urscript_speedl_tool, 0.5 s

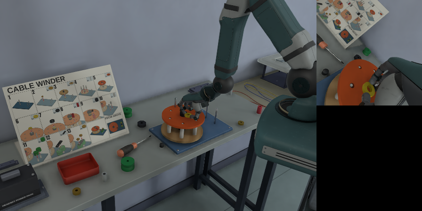R 147 665 1086, -7 100 6, -73 -9 68, 12, tips 17 28 106, 17 66 108, 7 45 65. Base. Camera 787, 2 49 87, 100 -3 0

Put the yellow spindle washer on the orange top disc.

speedl(in_tool([-0.036, 0.068, -0.019, 0.01, 0.00, 0.08]), a=5)
rq_move(255)
set_thumb([0.000, 0.000, 0.000])
set_index([0.000, 0.000, 0.000])
set_middle([0.000, 0.000, 0.000])
set_base([0.000, 0.000, 0.000])
